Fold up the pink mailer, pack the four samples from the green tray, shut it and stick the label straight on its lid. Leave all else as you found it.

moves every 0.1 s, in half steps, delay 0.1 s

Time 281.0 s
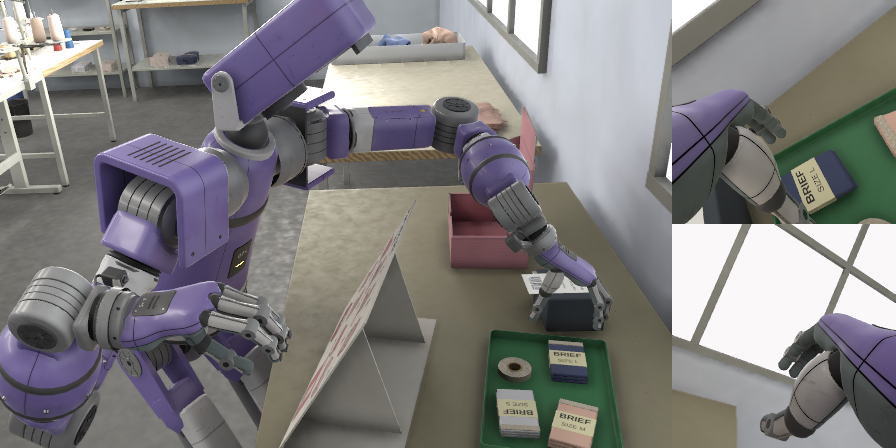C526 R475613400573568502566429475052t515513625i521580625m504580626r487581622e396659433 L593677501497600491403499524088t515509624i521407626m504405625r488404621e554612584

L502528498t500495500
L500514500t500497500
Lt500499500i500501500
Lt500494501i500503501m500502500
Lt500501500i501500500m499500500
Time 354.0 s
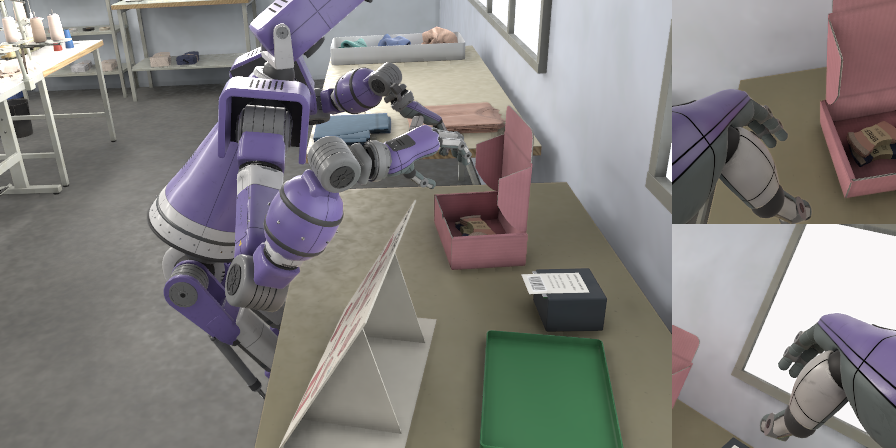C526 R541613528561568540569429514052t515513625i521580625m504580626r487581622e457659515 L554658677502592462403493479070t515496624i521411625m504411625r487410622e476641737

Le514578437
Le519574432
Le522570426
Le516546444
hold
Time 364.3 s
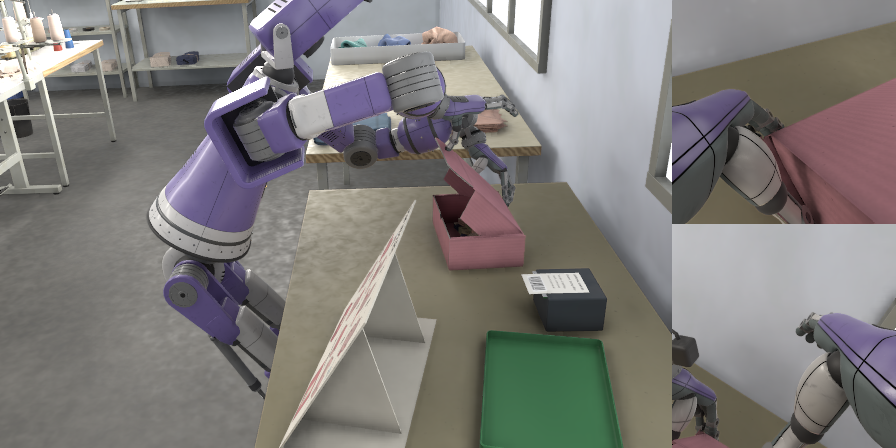C526 R577636637545587522587452511096t515464607i521630607m504631608r487630604e531581552 L586683654470584455405475518096t518516622i521397625m504394625r487393622e509659696

R443590500t499498499e519552521 Lt494491502e492506501
R454596500e519562523 Lt493490502
R462600499t500498498e517570524 Lt493490503
R472596498t501498498e513568524 Lt493489503
R478592499500500498500e509568523 L500508500500500498500t493489503
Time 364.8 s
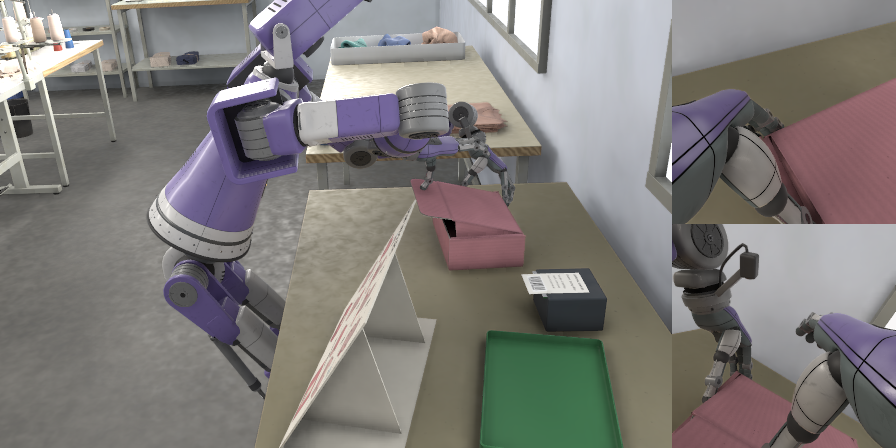C526 R564661637545587522587452511096t514463607i521630607m504631608r487630604e536596558 L586682654470584455405475518096t517515622i521396625m504394625r487393622e509659696

R484580500501500496500t501499498e505564523 Lt492488502
R486568500501500494500e503554521
R486558500499500494500t500499498e499560510 Lt492488502
R486552500499500492500t497499498e494570501 Lt492487503
R492540499501500492500t498499498
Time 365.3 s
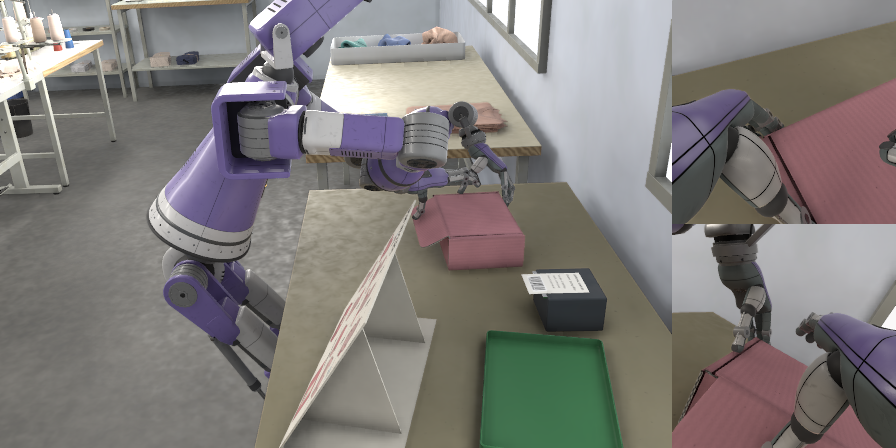C526 R559679637548585522585449511096t516464606i521630607m504631608r487630604e537612562 L586682654469584455405475518096t516514622i521396625m504394625r487393622e509659695

R494532497501500494500
R498520498 Lt492487502
Re495522495 Lt492487502
R506504499501500496500
Lt492487502
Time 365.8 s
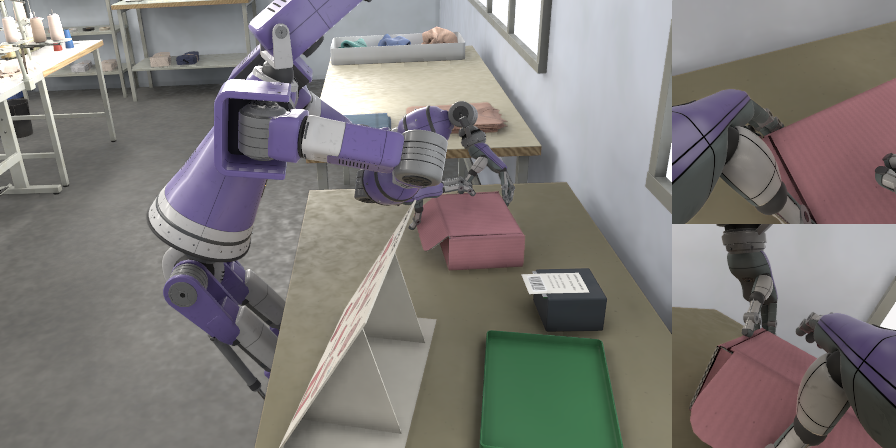C526 R557684637550584523584447511096t514463605i521630607m504631608r487630604e536621562 L586682654469584455405475518096t516513623i521396625m504394625r487393622e509659695

Lt492488502
Lt492489502
Rt501500500 Lt492490501
Lt492491501
hold
Lt491493500
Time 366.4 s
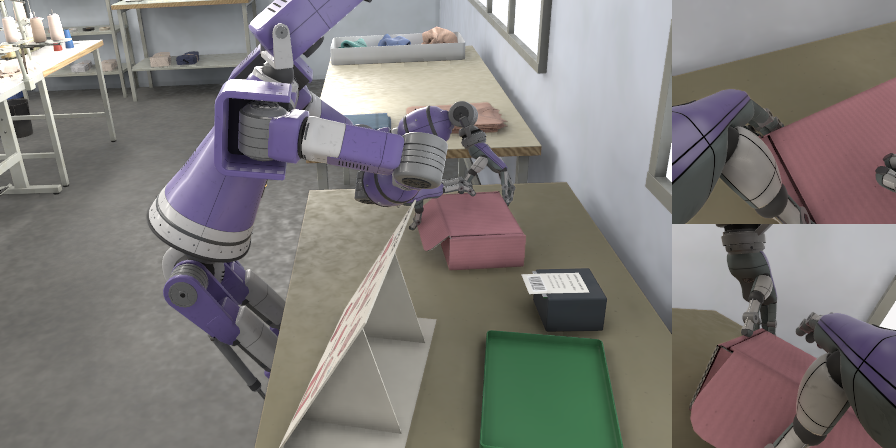C526 R557684637551583523584446511096t515463605i521630607m504631608r487630604e535622561 L586682654469584455405475518096t515513622i521396625m504394625r487393622e509659695

Lt491494500
hold
Lt490494500
Lt490494500
Lt490494500
hold
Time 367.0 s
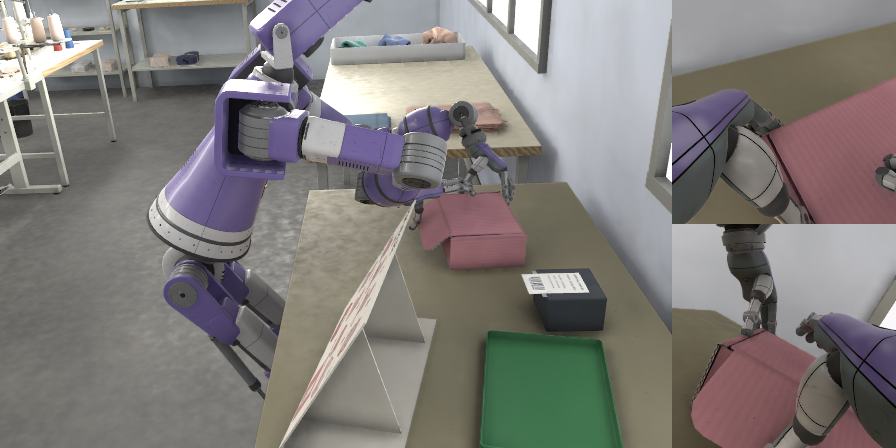C526 R558684637551583523584446511096t515463605i521630607m504631608r487630604e535622562 L586682654469584455405475518096t514512622i521396625m504394625r487393622e509659695

Lt492494500
Lt495494501
Lt497494501
R506496499499500496500
R506490499499500492500 Lt500495501
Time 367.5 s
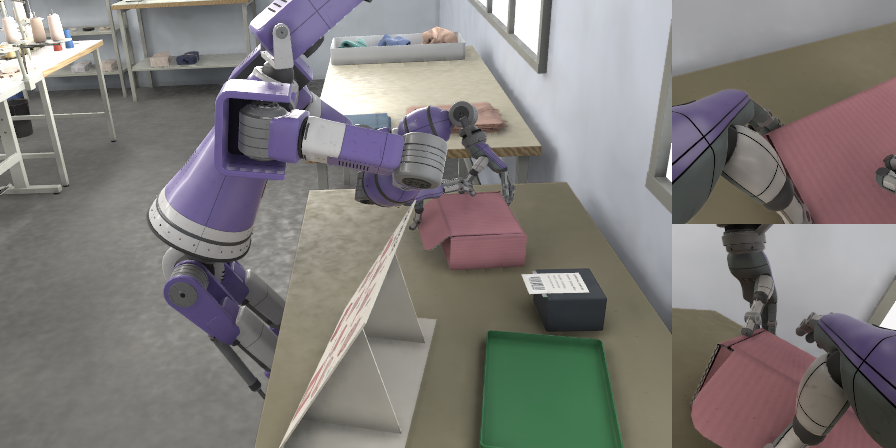C526 R558684637551583523584446511096t515463605i521630607m504631608r487630604e535622562 L587682654469584455405475518096t515513622i521396625m504394625r487393622e509659695

R506480497502500488500 Lt497495501
R510470497502500486500t499501500e497504492 Lt497495501
R515462496502502482500e496506485 Lt496495501
R519458496502502482500 L498508500
R527458498502500484500
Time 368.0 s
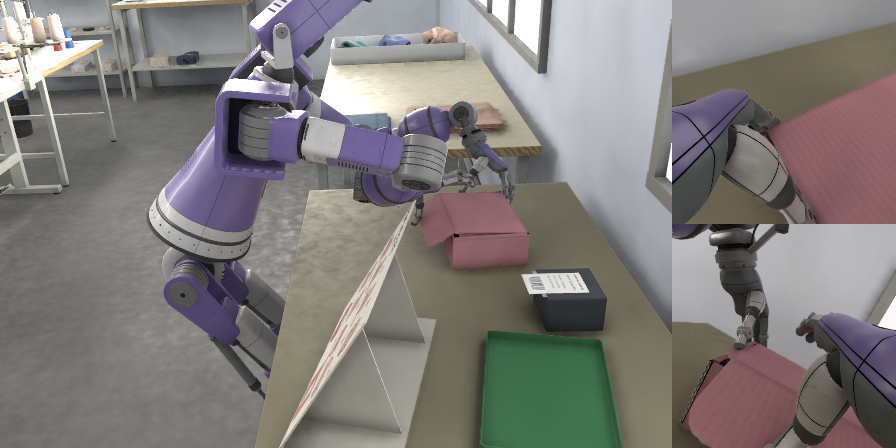C526 R558678637558578524578438510096t515463605i521630607m504631608r487630604e535623560 L587682654470584455405475518096t517512622i521394624m504394625r487393622e509659696

R533458498502500486500 Li501500500
R536462499 Lt498497500
R540468501 Lt495496500
R542474500e503472492 Lt496496500i501501500
R544480500500502500500e503474492 Lt497497501
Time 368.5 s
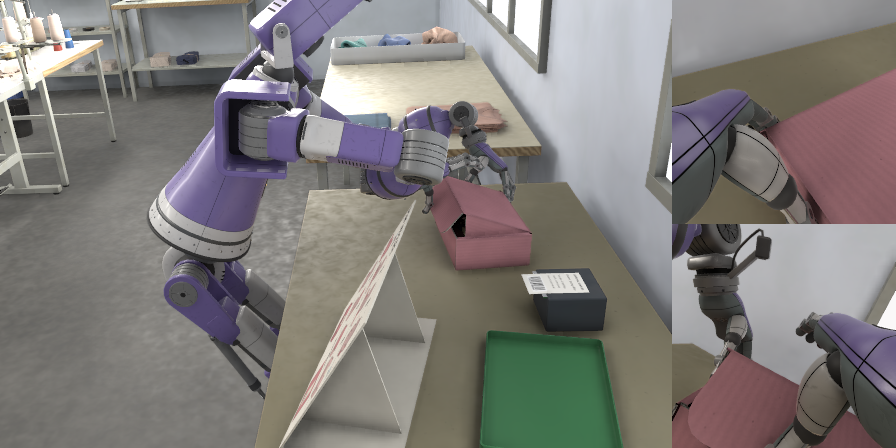C526 R565669636564573524573432510096t514463605i521630607m504631608r487630604e535618557 L587682654470584455405475518096t517511622i520393624m504394625r487393622e509659696

R538488499500500502500e501480494 Lt497496501
R534492499500500502500 Lt495496501i502500500
R527496498500500502500
R518498498
R512498500
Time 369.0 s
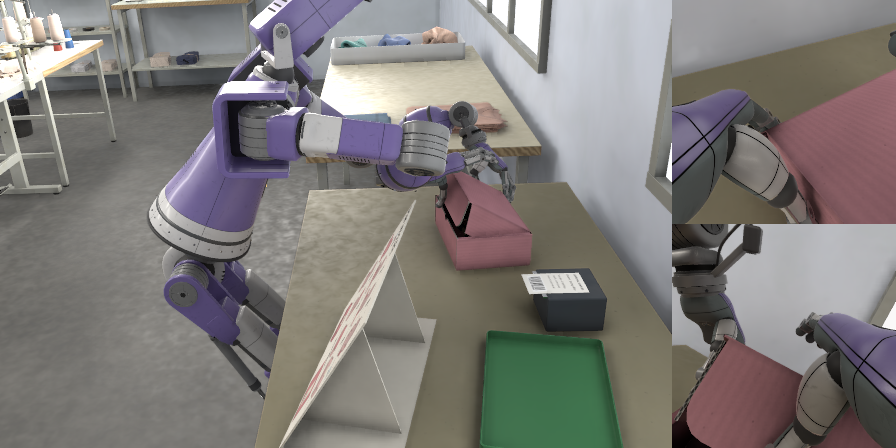C526 R573666637562574524575434510096t514463605i521630607m504631608r487630604e536614556 L587682654470584454405475518096t518511622i521395624m504394625r487393622e509659696

Rt501501500
hold
hold
R508498499
R510498499
R512496500 Li501499499
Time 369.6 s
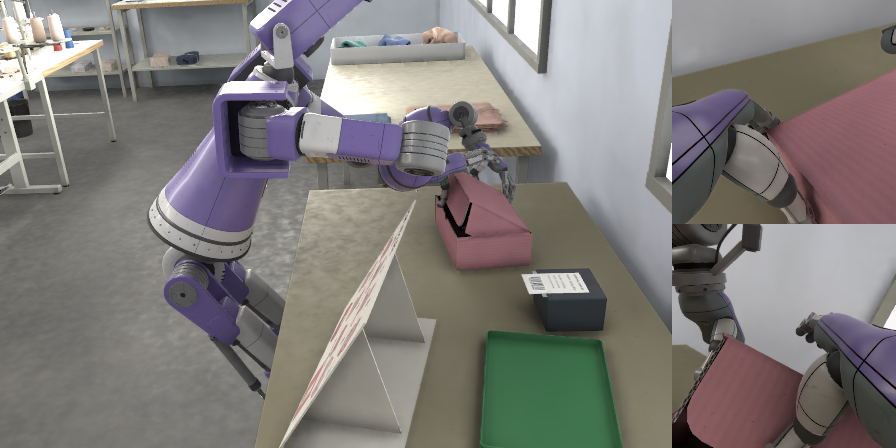C526 R574667637562575524575435510096t515463605i521630607m504631608r487630604e536614556 L587682654470584454405475517096t518511622i521395624m504394625r487393622e509659696

R512496500
hold
R506498499 Li501498499
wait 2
Rt491505504i502496505m500496506r498496505
Ri501496505m499494506r499492506
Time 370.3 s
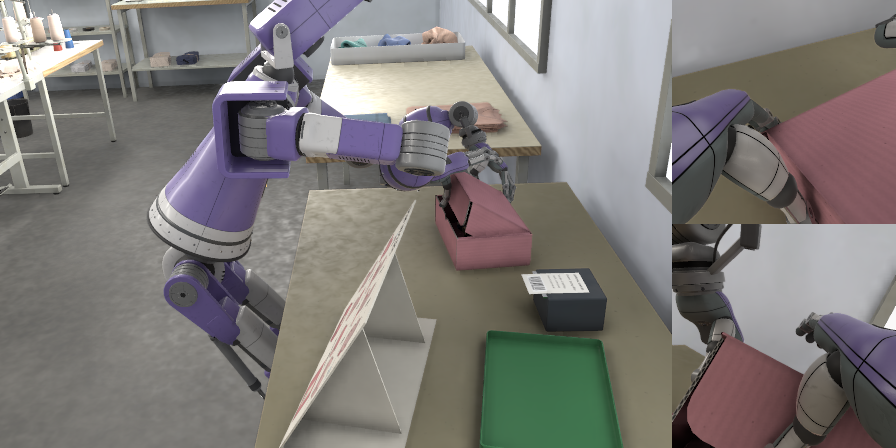C526 R575666637562575524575434510096t515463605i521630607m504631608r487630604e536614556 L587682654470584454405475517096t518511622i521395624m504394625r487393622e509659696

Ri501488507m499490506r498487507
Ri502487507m498490505r497487506
Rt496503502i504487506m498487504r494486505
Ri505486506m500487504r496486504
R506498497498500500500i503486504m501486503r498486504 Li501497498
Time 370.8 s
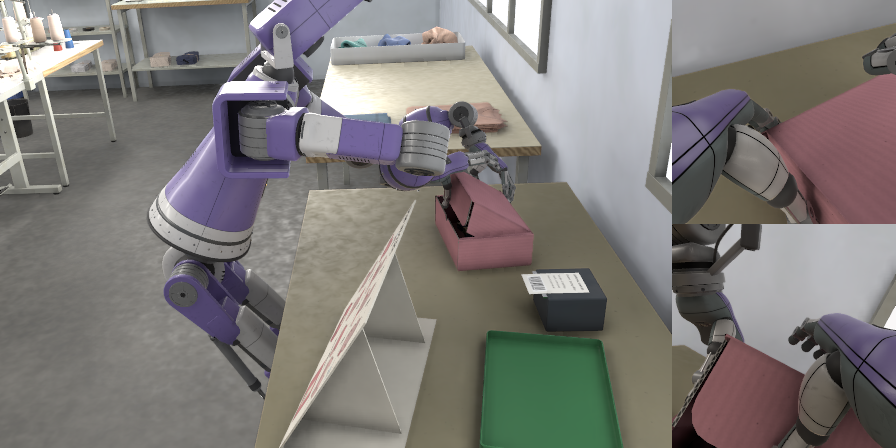C526 R575666637562574524575434509096t509465608i524616617m502618616r483614614e536614556 L587682654470584454405475517096t518511622i521395624m504394625r487393622e509659696

Ri500486504m501486502r501487503 Li501496498
Ri499486502m500486501r502487502 Li501496498
Ri498486502m500487500r502487501 Li501496498
Ri498486501m500487499r502487500 Li501496498
Ri498486500m501487499r502487500 Li501496498
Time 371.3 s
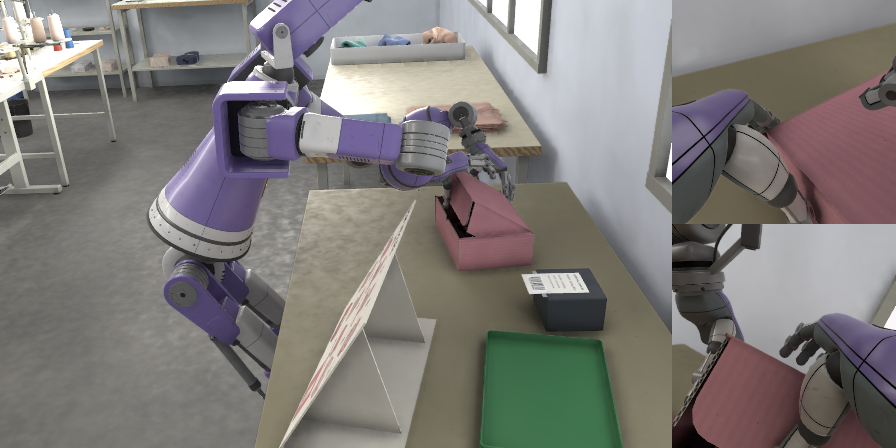C526 R575666637562575524575435510096t508467609i526593622m503596619r482593618e536613556 L587682654470584454405475517096t519511622i521394624m504394625r487393622e509659696

Ri499486499m501487498r502487499
Ri499487498m501488497r502487498 Li501495497
Ri499487498m500488497r501488497
Ri498487497m500488496r501488497
Ri498488496m500489495r501488496
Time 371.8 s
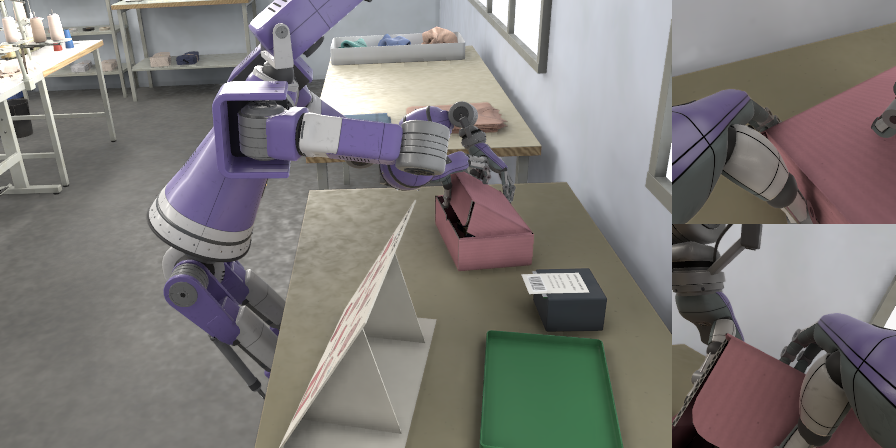C526 R575666637562575524575435510093t508467608i524572621m504576616r485572616e536613556 L587682654470584454405475518096t518511622i522393624m504394625r487393622e509659695

Ri499488496m501489495r502489495
Ri499488495m501490495r502489495
Ri499489494m500491495r502490494 Li500496498
Ri499489494m500491496r501490494
Ri499489494m500492497r501490493 Li500499500
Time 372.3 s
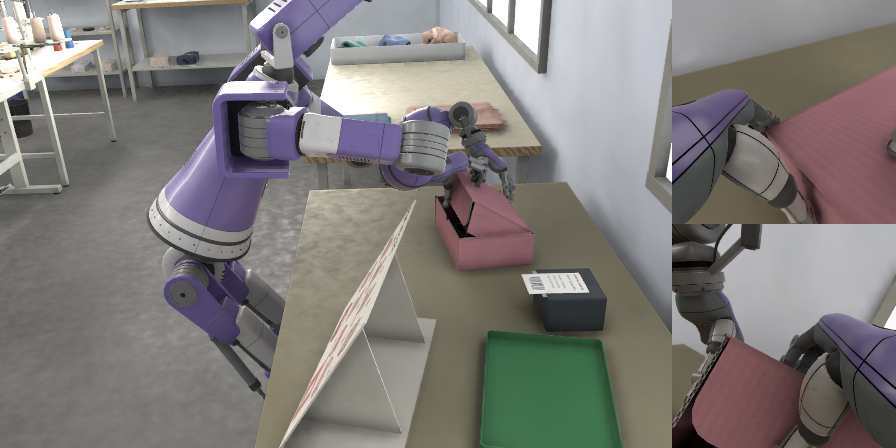C526 R575666637562575524575435510076t508466608i522556616m505559608r488556609e536613556 L587682654470584454405475518096t519511622i522392623m504394625r487393622e509659695

R502500498i499490493m501492496r501491493 Li500501500
R502502498499498504500i498490493m500492496r502491493
R502506498499498508500i498493495m500492496r501492492 Li500502501
R504508497498498512500t499505503i498496497m499493496r501492492
R504512497498498514500
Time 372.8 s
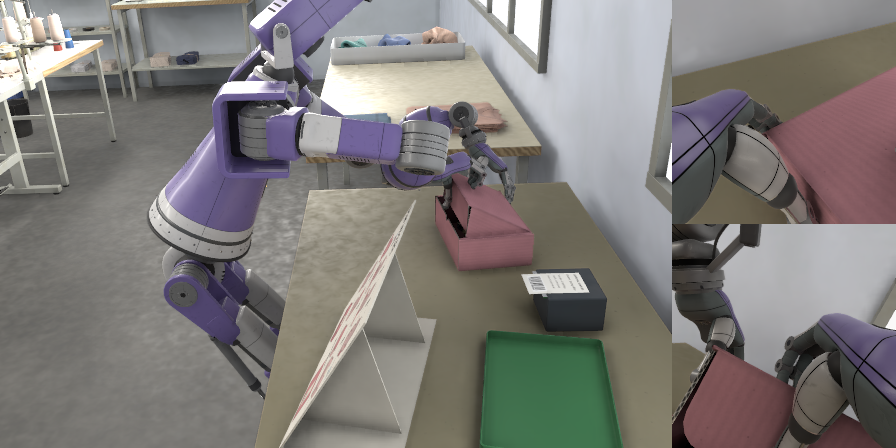C526 R575667636560576524576436510068t506464606i522546610m505546603r489545601e535613555 L587682654470584455405475518096t518511622i522393624m504394625r487393622e509659695

R504514497498498514500e501486494
R504516497498498514500t496503501m501493495
R504516499498498514500t493501500
R504516499498498512500t491501499
Li499500500
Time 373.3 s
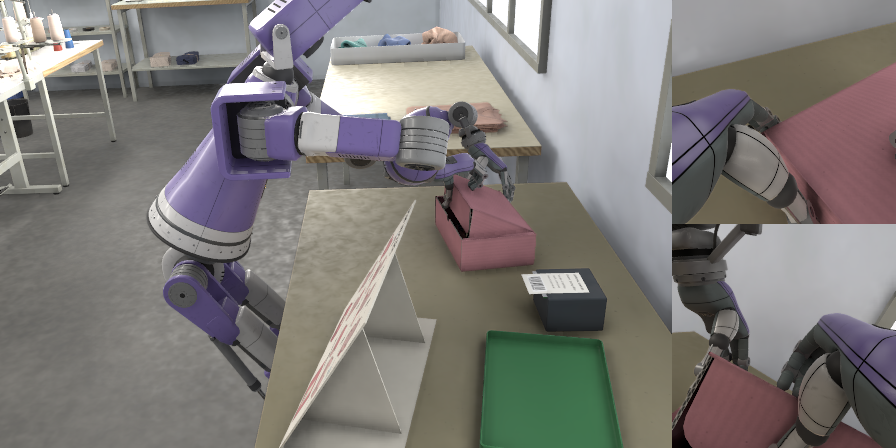C526 R576668636553581523581443512064t511467609i520547609m505544601r489544598e536610554 L586682654470584454405475518096t519511623i522394624m504394625r487393622e509659695

hold
Rt490502499
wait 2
R500516498
R498518498
R494518497 Li500501500
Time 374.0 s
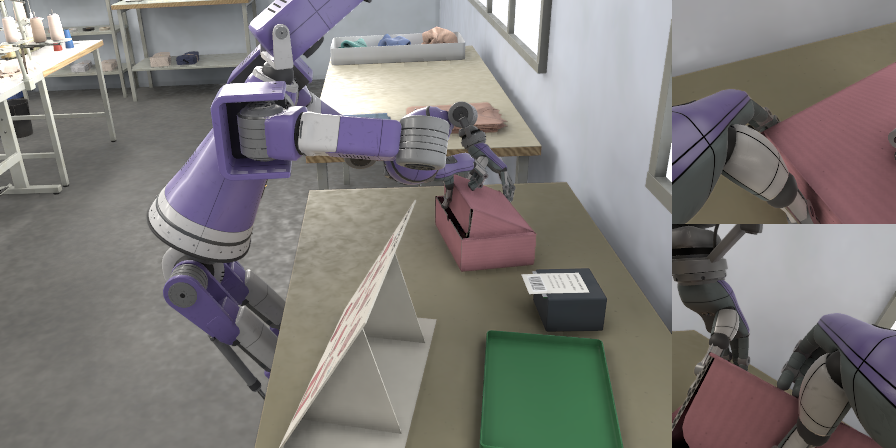C526 R576668636553582523582443512065t510466608i520547609m505545601r489544598e536610554 L586682654470584454405475518096t519511622i521394624m504394625r487393622e509659695

R492518497
hold
R496512497
R498512498
hold
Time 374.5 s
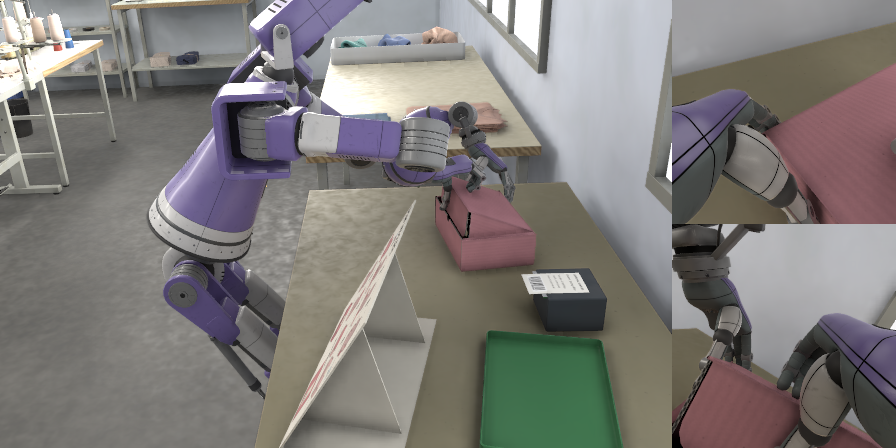C526 R574669636552582523582444512066t507466608i520548610m505545602r489543598e536611554 L586682654470584454405475518096t519511622i521395624m504394625r487393622e509659695

R500510498
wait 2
R498510498499498510500
R497512496498496512500
R493514495498494514500
R491512495498494516500t498501500m500498499
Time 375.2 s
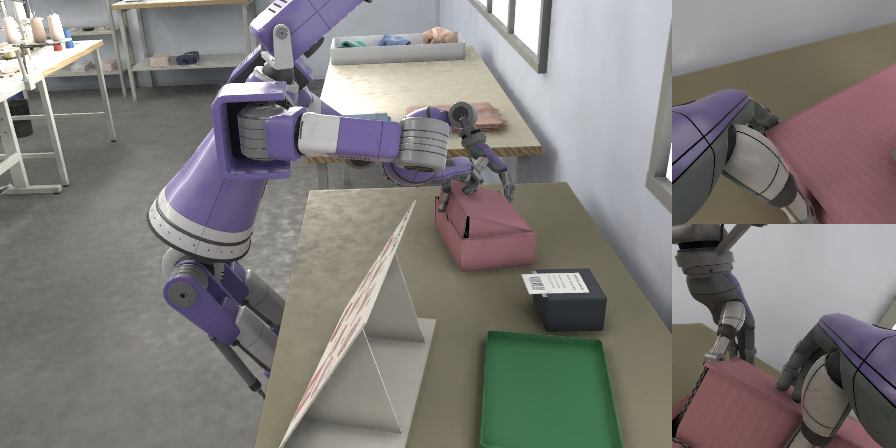C526 R573671636548584523584448514061t503467607i520547610m506538597r489539595e535611553 L586682654470584454405475518096t519511622i521395624m504394625r487393622e509659695

R487516494497494520500t500501501i500498499m500499499
R484520496497494522500t499501500i500497497e497486492
R488522498497496522500i501495496e499488496
R492522499497498520500i501494496e500490500
R496516497496500512500i501495496
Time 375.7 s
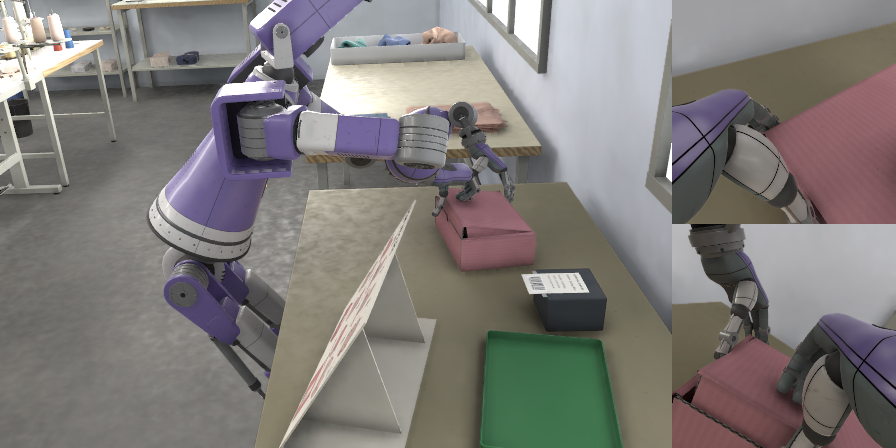C526 R569676635532592523591464518057t501468607i521542606m506537596r489539595e535608551 L587682654470584454405475518096t519511622i521395624m504394625r487393622e509659695

R498506500497500506500i501496496
R500502500500500502500i501496496
Ri501496496
hold
L500500500500500500500
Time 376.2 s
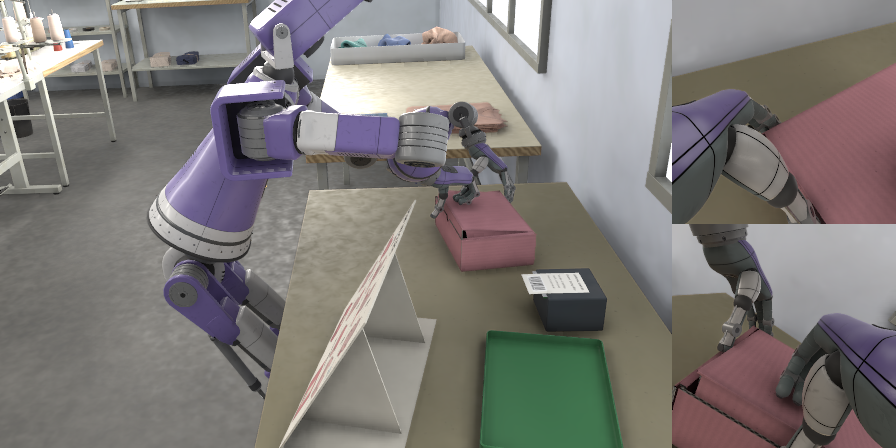C526 R569677634528593522593468519053t501468607i522536600m506537596r489539595e535608551 L587682654470584455405475518096t519511622i521395624m504394625r487393622e509659695

hold
hold
hold
Lt498498500
Lt501498500
R500508500499500506500 Lt497497500
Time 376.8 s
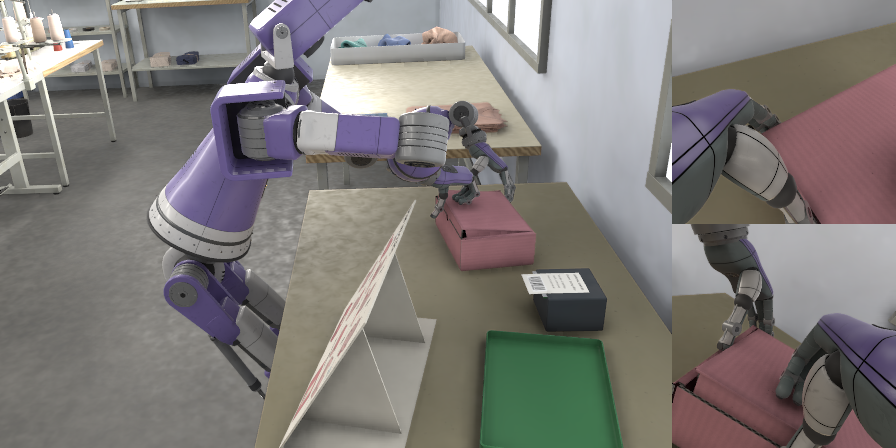C526 R569677634528593522593468519052t501468607i522535599m506537596r489539595e535608551 L587682654469584454405475518096t516510622i521395624m504394625r487393622e509659695

R500518498496500512500
R500522498496500512500
R503522496498500512500i501498498 Lt498498501
R503518496499500510500m501498498
R504514497499500508500m501497497
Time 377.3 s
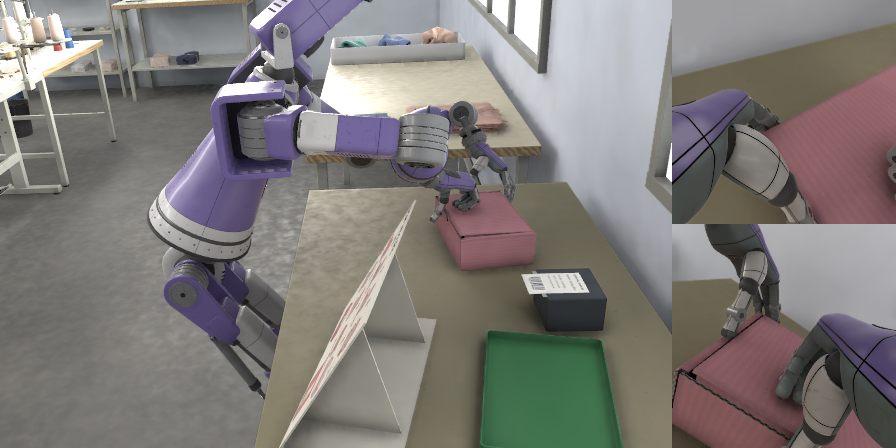C526 R569682634519596520595477519052t501468607i523534598m506536595r489539595e535608551 L587682654470584454405475518096t517510622i521395624m504394625r487393622e509659695

Rm502497497
Rm502497497
R500502500r500499498 Lt496497500
Rr500497497
Rr499497496 Lt501498500
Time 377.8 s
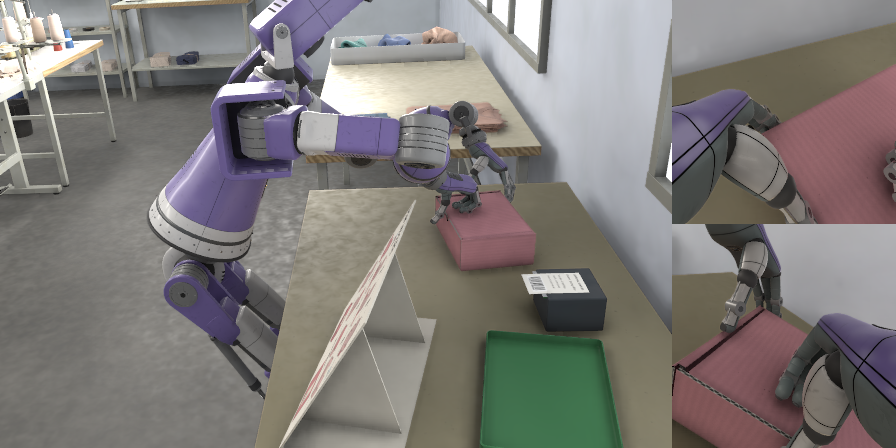C526 R569683633517597520596479520049t501468607i523533597m508532591r489538594e535608551 L587682654469584454405475518096t516510622i521395624m504394625r487393622e509659695

Rr499497495 Lt498497500
Rr499497495 Lt496497501
Lt497497501
R500496500e497510494 L500500500
R500482502e482556471 L502486500500500498500e498486500
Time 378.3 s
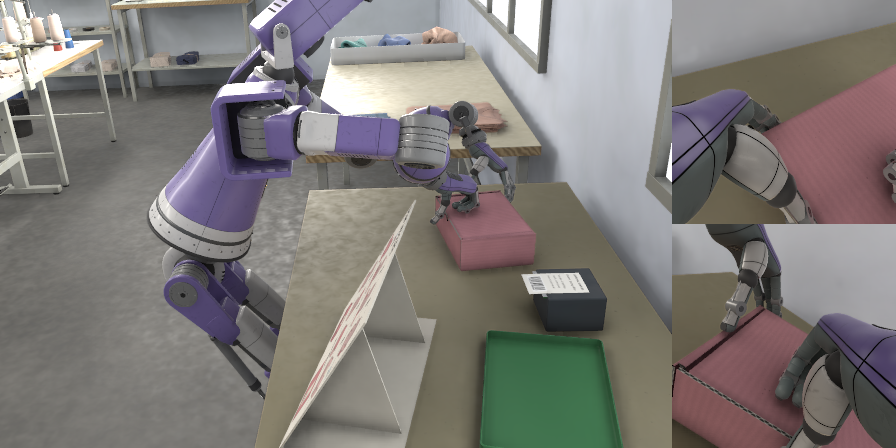C526 R569683633517597520596479520049t501468607i523533597m508532590r488534588e535609551 L587682654469584454405475518096t516510622i521395624m504394625r487393622e509659695

R502464502500500498500e459592458 L502464500t496498500e498466498
R504450497e444594466 L502446500t501501501e499450496
R503446496e437580486 L500444500500500498500t502504500e499444496
R498456498e435572503 L500452500t502504500e495446493
R496508501500500500500e506500501 L498502498500500500500t498502500e502508500
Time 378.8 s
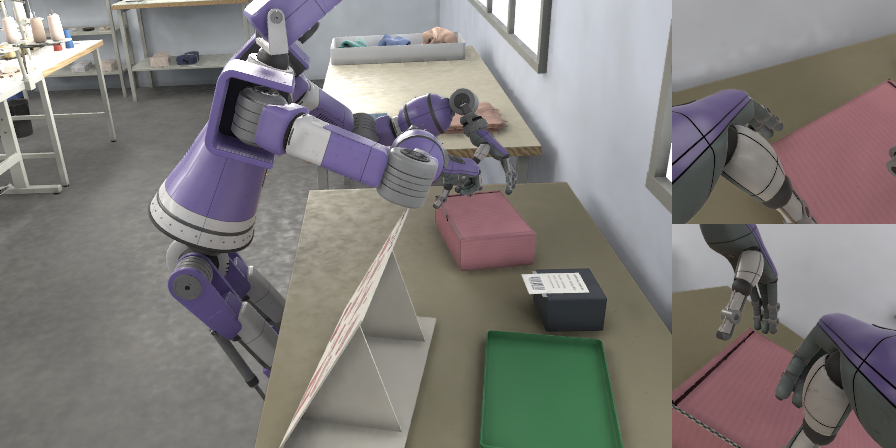C526 R571673634519596519595478520049t500468607i523533597m508532591r488534587e527623544 L587677654469583455405474518096t516510623i521395624m504394625r487393622e509650695

Lt498501500e507496505
R492502499e504496501 L502482500t499500500
Lt501500500
hold
R498500498
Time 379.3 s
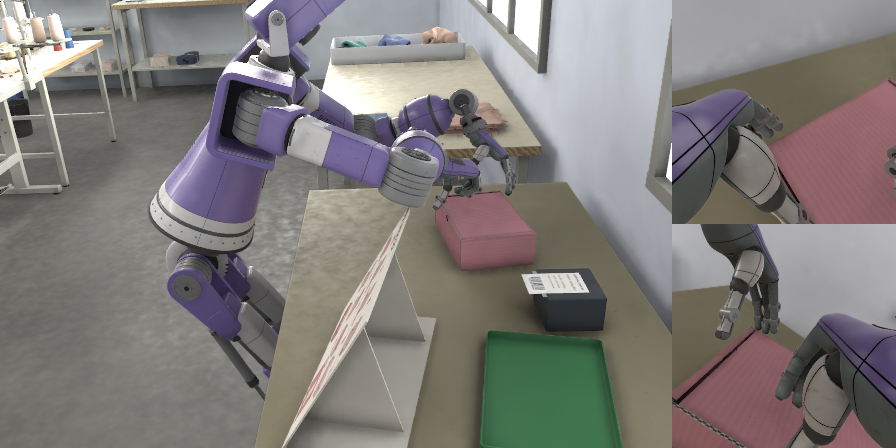C526 R570673634519596520595477520049t500468607i523533597m508532590r488534587e527623544 L587674654471584454405476518096t515512623i521395624m504394625r487393622e509651695

Re504488501
Re506482503
hold
hold
hold
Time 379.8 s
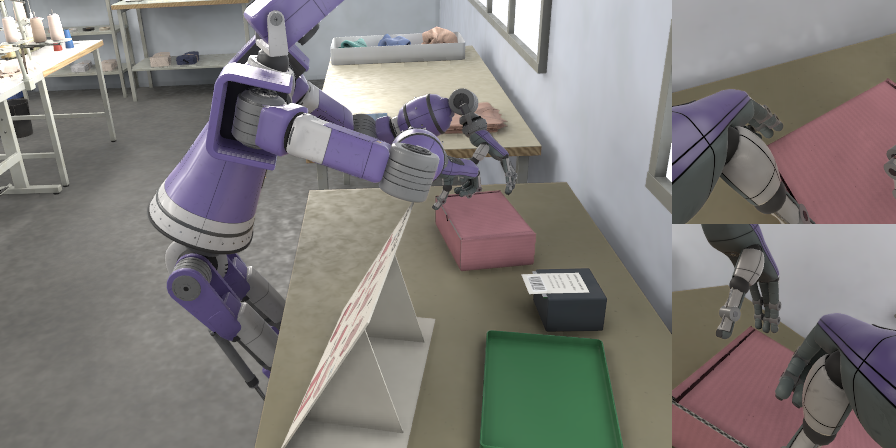C526 R570673634519596520595477520049t500468607i523533597m508532590r488534587e528621545 L587674654471584454404476518096t515512623i521395624m504394625r487393622e509651695

hold
hold
Re504488503
Re513462508
Re518440513
Re520432519
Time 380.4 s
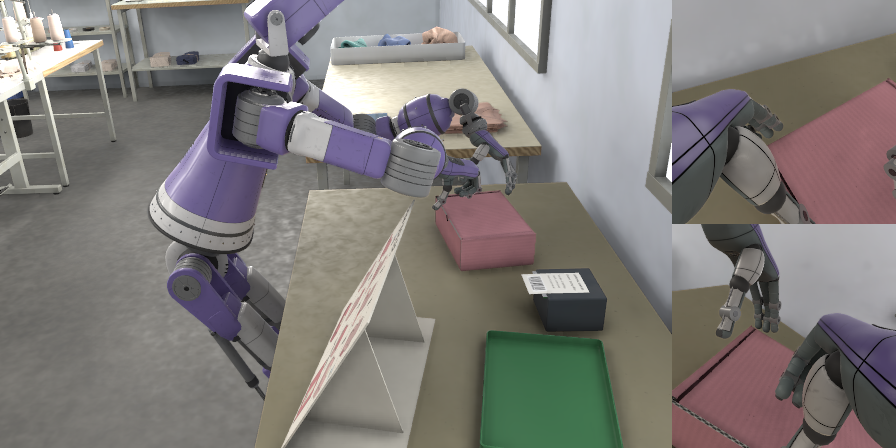C526 R570673634519596520595477520049t500468607i523533597m508532590r488534587e529617545 L587674654471584454404476518096t515512623i521395624m504394625r487393622e509651695

R500498502e517428522
Re514432528
Re512432532
R500502498e506456519
Re502480512
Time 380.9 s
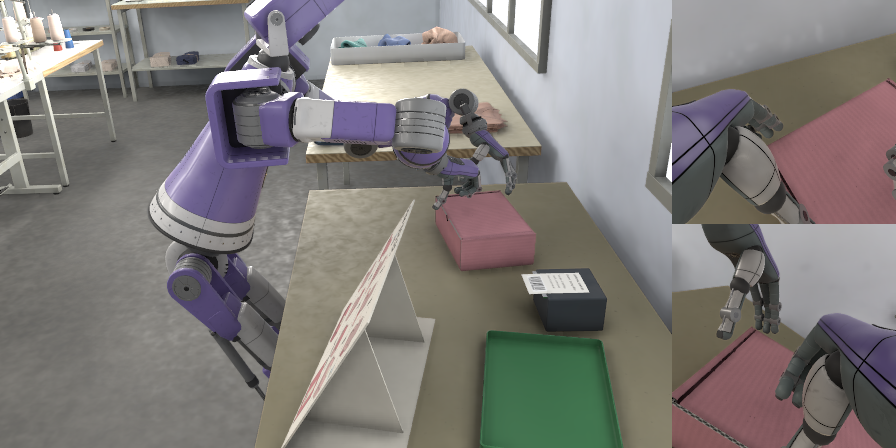C526 R570673634519596520595477520049t500468607i523533597m508532590r488534587e533599552 L587674654471584454405476518096t515512623i521395624m504394625r487393622e509651695

hold
hold
hold
R499488494 L498492502
R498478488 L496482501
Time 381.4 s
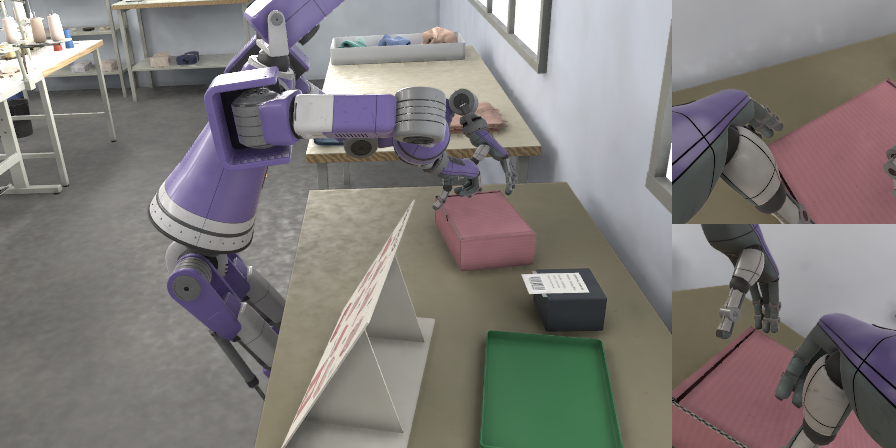C526 R570673634519596520595477520049t500468607i523533597m508532590r488534587e534597553 L587674654471584454405476518096t515512623i521395624m504394625r487393622e509651695

R498468482 L494472501
R499464480 L492468503
R499464480 L491470505
R498472486e492474485 L494476503
R499486492 L498488502
